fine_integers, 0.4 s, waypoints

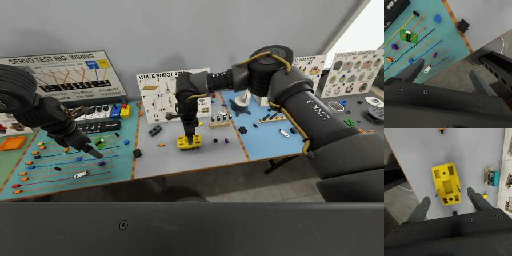R 474 17 919, 0 0 -100, 99 16 0, 90. L 355 406 1009, 0 0 -100, -62 -78 0, 110. Base. Head 0 55. Camera 122 0 1476, 57 0 -82, 0 -100 0
47446,1710,91856,20401,23858,15,8957,35473,40552,100918,-29654,10360,59,11000,0,0,0,14,9590

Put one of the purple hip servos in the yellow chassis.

47729,-1201,91764,22428,21970,-34,4957,35483,40543,100920,-29650,10360,59,11000,1,0,-1,17,9590
